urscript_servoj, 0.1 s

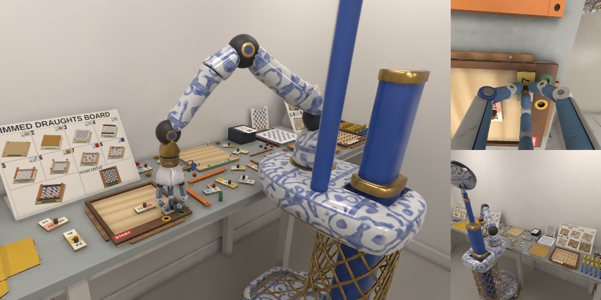R joints -56 48 11 95 -14 39 -78, 278 450 31, 0 -1 -100, -88 47 -1, 13, tips 0 -15 146, 12 7 145, -12 7 145. Torso joints 552. Base. Camera -431 859 542, 69 -62 -36, -66 -75 3
servoj([-0.9807, 0.8344, 0.1961, 1.6494, -0.2390, 0.6867, -1.3550])
rq_move(232)
set_thumb([0.000, -0.015, 0.146])
set_index([0.012, 0.007, 0.145])
set_middle([-0.012, 0.007, 0.145])
set_torso([0.552])
set_base([0.000, 0.000, 0.0000])

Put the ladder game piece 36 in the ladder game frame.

servoj([-0.9902, 0.8245, 0.1834, 1.6506, -0.2210, 0.6920, -1.3678])
rq_move(220)
set_thumb([0.000, -0.020, 0.147])
set_index([0.017, 0.010, 0.146])
set_middle([-0.017, 0.010, 0.146])
set_torso([0.553])
